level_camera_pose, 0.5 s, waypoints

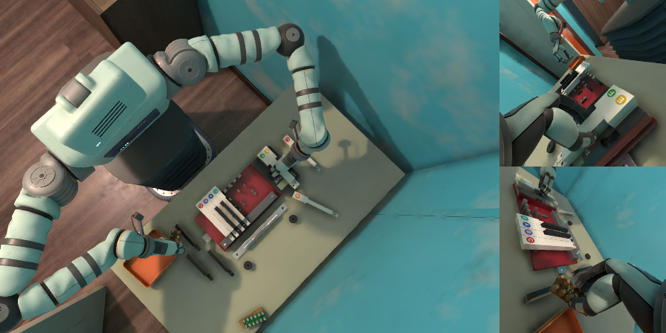R -224 1113 -105, 4 100 -1, 96 -4 -28, 17, tips 13 24 105, 20 52 105, 5 55 105. L 116 1150 144, -8 99 -7, 71 11 70, 21, tips 13 -23 104, 20 -56 105, 6 -56 105. Base. Camera 1208, 1 99 13, 100 -1 0
R444778224504600499596496472017t500500500i500500500m500500500 L529788286492599493571511570021t500500500i500500500m500500500 B500500500

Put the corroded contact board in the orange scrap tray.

R426783212502600500600498493001t501507498i500497500m500495498 L529787286492599493571510570006t501485496i499506498m499507498
